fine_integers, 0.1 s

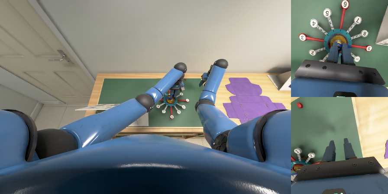R 574 -486 110, 0 0 -100, -17 -98 0, 28. L 465 -212 132, -29 1 -96, 2 100 0, 15. Base. Head 0 62. Camera 95 0 789, 47 0 -88, 0 -100 0
57378,-48579,10984,31279,-2744,-38,2753,46471,-21173,13155,-235,-28453,-65,1481,0,0,0,4,10786

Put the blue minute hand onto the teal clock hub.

57387,-48576,10906,31280,-2744,-44,2753,46496,-21189,12618,-237,-28452,-66,0,-2,15,2,-2,10785
